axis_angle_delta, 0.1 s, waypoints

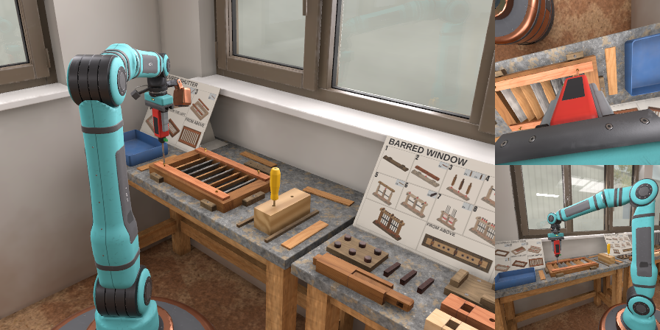R 623 67 206, 0 0 -100, 56 83 0, 42. Camera -942 -546 797, 90 17 -41, 18 -98 -1

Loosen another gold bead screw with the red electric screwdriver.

position: 0.0 0.0 -0.9; rotation: -0.23 -0.46 -0.86 0.5; gripper: 3.2
